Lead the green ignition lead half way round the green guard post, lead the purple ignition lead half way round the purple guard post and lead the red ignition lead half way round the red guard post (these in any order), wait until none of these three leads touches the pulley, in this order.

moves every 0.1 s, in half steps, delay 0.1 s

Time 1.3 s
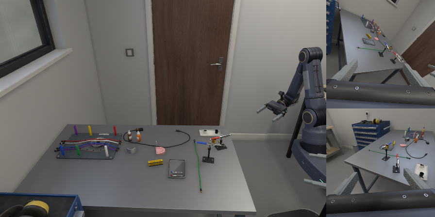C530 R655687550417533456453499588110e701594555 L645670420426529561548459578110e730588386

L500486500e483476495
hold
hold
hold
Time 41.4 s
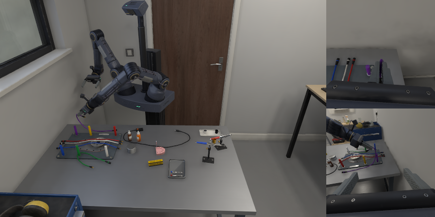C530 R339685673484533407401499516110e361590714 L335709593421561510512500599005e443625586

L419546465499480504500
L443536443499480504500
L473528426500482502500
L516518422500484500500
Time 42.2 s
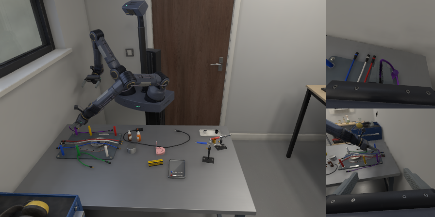C530 R339685673484533407401499516110e361590714 L336719575423562489486500599005e443635581

L578492551499482494500e554492469
L573492560501482494500e535488484
L568492563503482494500
L568504563501482494500
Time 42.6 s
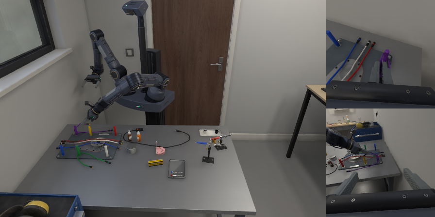C530 R339685673484533407401499516110e361590714 L351718586427565479473500596005e452633576

L564520552501486494500
L556536537500492498500
L553550522
L550556513
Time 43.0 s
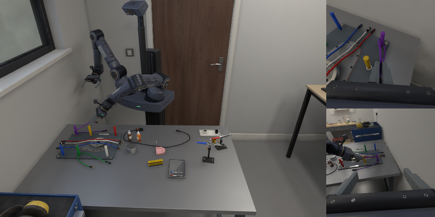C530 R339685673484533407401499516110e361590714 L361723594430567475466500594005e454635574

L549558509
L547556508
L545552510
L539538509
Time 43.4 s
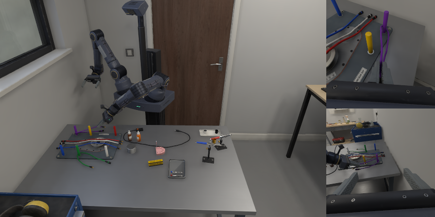C530 R339685673484533407401499516110e361590714 L372737596430567475466500594005e458650569

L529520509
L525512509
L525512509
L517506507
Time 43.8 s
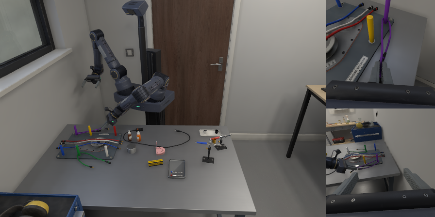C530 R339685673484533407401499516110e361590714 L377740598430567475466500594005e460653567

hold
hold
hold
hold
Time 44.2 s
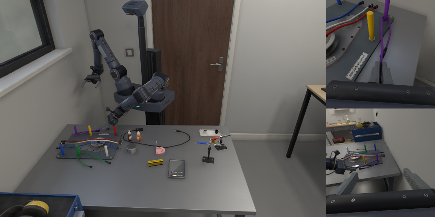C530 R339685673484533407401499516110e361590714 L378741599430567475466500594005e461654567

hold
L502500498
hold
L504500499
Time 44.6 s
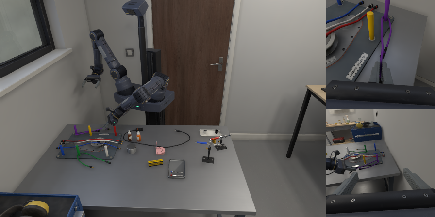C530 R339685673484533407401499516110e361590714 L378741598430567475466500594005e461654567

hold
hold
hold
L502498500500500500515
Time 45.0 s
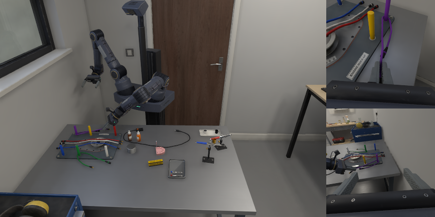C530 R339685673484533407401499516110e361590714 L378741598430567475466500594005e461655567

hold
hold
hold
hold
